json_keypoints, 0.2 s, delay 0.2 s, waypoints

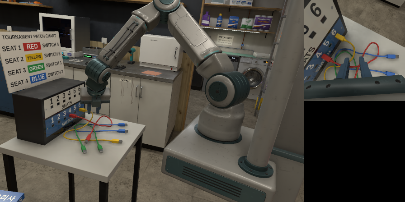R 554 99 88, 38 -31 -87, -65 -76 -1, 24. Base. Camera -46 743 453, 43 -84 -33, -87 -48 10
{"arm": {"points": [507.4, 136.8, 192.1, 567.7, 115.7, 88.2, 539.3, 82.5, 87.6]}, "base": [0.0, 0.0, 0.000]}

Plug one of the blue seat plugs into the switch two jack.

{"arm": {"points": [518.3, 131.4, 186.2, 559.7, 80.9, 83.1, 518.3, 66.9, 82.7]}}
